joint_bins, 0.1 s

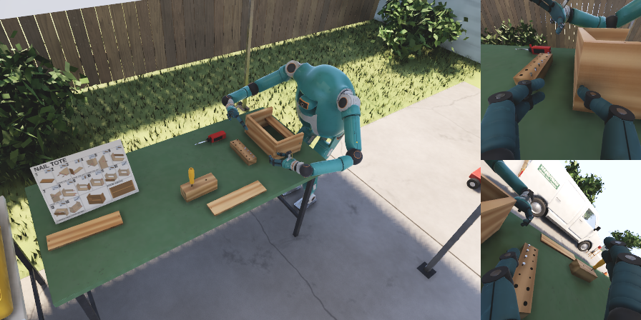R joints 55 44 -19 81 128 -53 -29, 609 -94 185, 26 96 -4, 69 -16 71, 126, tips 0 -74 146, 12 73 147, -12 73 147. L joints 44 56 -23 84 133 -64 2, 521 170 74, 11 -96 -25, -99 -10 -4, 50, tips 0 34 145, 12 -33 146, -12 -33 146. Torso joints 421. Base. Camera 1548 1187 1359, -44 -58 -68, -82 56 5

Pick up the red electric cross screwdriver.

128 128 128 128 128 128 128 255 128 128 128 128 128 128 128 128 128 128 128 128 128 128 128 128 102 128 128 128 128 128 128 128 128 128 128 128 128 128
